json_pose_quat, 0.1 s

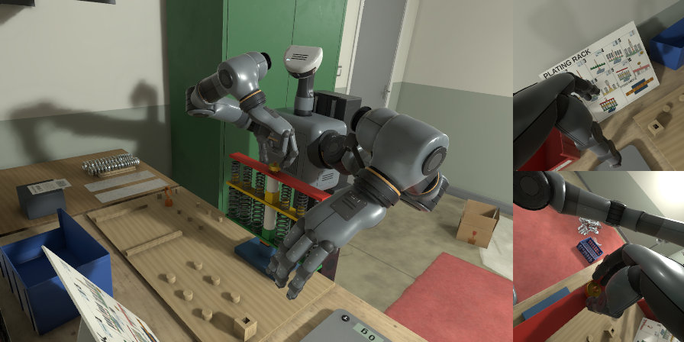R 377 236 1206, 1 0 -100, -54 84 -1, 30, tips 17 24 124, 26 70 125, 6 70 125, -13 40 66. L 560 532 1173, 0 -26 -97, -100 1 0, 96, tips 17 13 122, 29 -106 123, 6 -107 125, -18 -107 121. Camera 898 809 1486, -59 -72 -38, -79 61 6
{"right": {"position": [0.377, 0.236, 1.206], "rotation": [0.006, -0.282, 0.959, -0.002], "gripper": 0.030, "thumb": [0.017, 0.024, 0.124], "index": [0.026, 0.070, 0.125], "middle": [0.006, 0.070, 0.125], "ring": [-0.013, 0.040, 0.066]}, "left": {"position": [0.560, 0.532, 1.173], "rotation": [0.092, 0.698, -0.705, 0.091], "gripper": 0.096, "thumb": [0.017, 0.013, 0.122], "index": [0.029, -0.106, 0.123], "middle": [0.006, -0.107, 0.125], "ring": [-0.018, -0.107, 0.121]}}

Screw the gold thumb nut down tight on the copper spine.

{"right": {"position": [0.375, 0.237, 1.205], "rotation": [-0.001, -0.444, 0.896, -0.002], "gripper": 0.031, "thumb": [0.016, 0.023, 0.124], "index": [0.025, 0.070, 0.125], "middle": [0.006, 0.069, 0.124]}, "left": {"position": [0.560, 0.533, 1.173], "rotation": [0.092, 0.698, -0.705, 0.092]}}
